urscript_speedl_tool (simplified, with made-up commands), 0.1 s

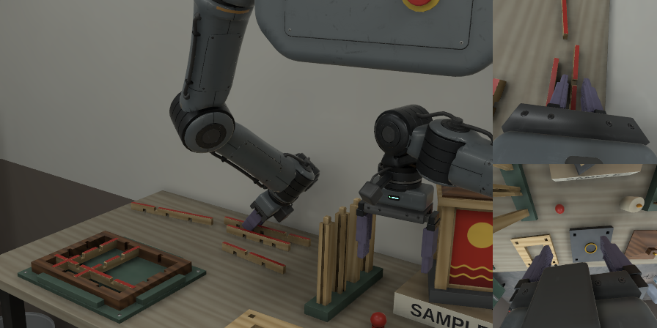R 237 483 999, 0 100 0, 86 0 -51, 94. L 18 638 1497, -47 75 46, 62 -9 78, 27. Base. Camera 660, 0 31 95, 100 0 0

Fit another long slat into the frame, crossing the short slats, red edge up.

right: speedl(in_tool([0.000, 0.000, 0.000, 0.00, 0.00, 0.00]), a=5)
right: rq_move(0)
left: speedl(in_tool([-0.001, 0.006, -0.004, 0.00, 0.00, 0.00]), a=5)
left: rq_move(254)
set_base([0.000, 0.000, 0.00])
